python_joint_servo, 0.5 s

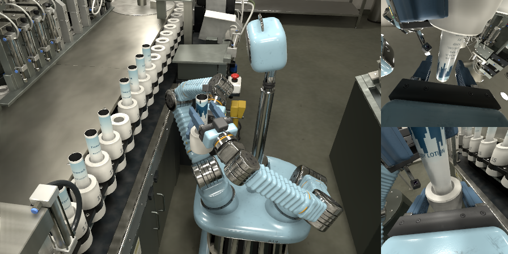R joints -23 -49 31 120 -48 71 -129, 227 -215 1004, 93 -19 -30, -20 -98 0, 75. L joints -12 63 97 70 16 57 -57, 225 -213 1108, -79 -56 24, 58 -82 0, 58. Torso joints 241. Camera 1021 -131 1650, -79 -12 -61, -15 99 0
right.servo_j([-0.398, -0.847, 0.535, 2.089, -0.844, 1.240, -2.254])
right.gripper.move(0.075)
left.servo_j([-0.215, 1.101, 1.685, 1.217, 0.280, 0.986, -0.999])
left.gripper.move(0.058)
torso.move(0.241)

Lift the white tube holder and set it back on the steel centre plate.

right.servo_j([-0.354, -0.863, 0.515, 2.054, -0.880, 1.291, -2.270])
right.gripper.move(0.065)
left.servo_j([-0.153, 1.092, 1.684, 1.007, 0.281, 1.246, -0.940])
